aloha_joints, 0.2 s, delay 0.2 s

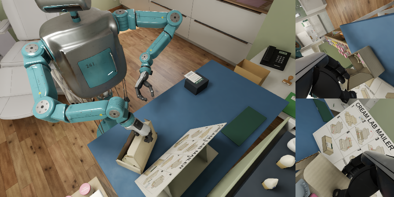R joints 76 18 -73 75 57 -68 27, 577 -49 178, -9 -5 -99, 88 47 -10, 30, tips 16 25 124, 21 69 125, 4 70 125. L joints 89 58 -127 137 -28 -37 17, 414 123 182, 93 -10 -35, 17 97 16, 29, tips 15 -25 124, 21 -69 126, 5 -69 125. Torso joints 421. Base. Camera 902 -220 898, -52 36 -77, 62 78 -6
[1.559, 1.020, -2.214, 2.387, -0.484, -0.645, 0.293, 0.31, 0.015, -0.025, 0.124, 0.021, -0.069, 0.126, 0.005, -0.069, 0.125, 1.318, 0.319, -1.268, 1.312, 1.002, -1.194, 0.467, 0.31, 0.016, 0.025, 0.124, 0.021, 0.069, 0.125, 0.004, 0.070, 0.125, 0.421, 0.000, 0.000, 0.000]

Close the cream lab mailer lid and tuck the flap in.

[1.484, 0.837, -2.111, 2.132, -0.468, -0.581, 0.368, 0.31, 0.015, -0.025, 0.124, 0.021, -0.069, 0.126, 0.005, -0.069, 0.125, 1.316, 0.320, -1.270, 1.311, 0.999, -1.191, 0.467, 0.14, 0.016, 0.030, 0.123, 0.021, 0.065, 0.124, 0.004, 0.068, 0.124, 0.421, 0.000, 0.000, 0.000]
